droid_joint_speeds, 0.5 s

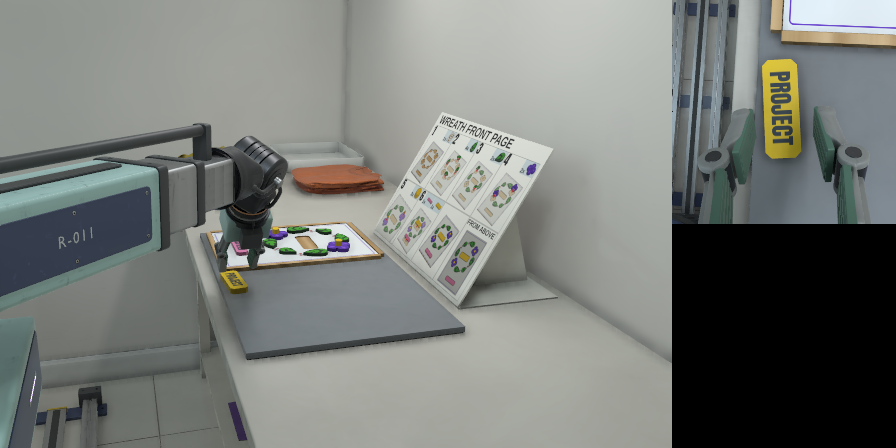R joints -47 88 57 58 27 -66 -54, 431 550 64, -4 56 -83, 100 8 0, 40. Torso joints 564. Base. Camera 253 -558 476, 29 91 -30, 95 -30 2

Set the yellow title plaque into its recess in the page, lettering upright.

[0.01, -0.01, -0.003, -0.003, 0.02, 0.01, -0.03, 0.58, 0.000, 0.000, 0.000, 0.000]
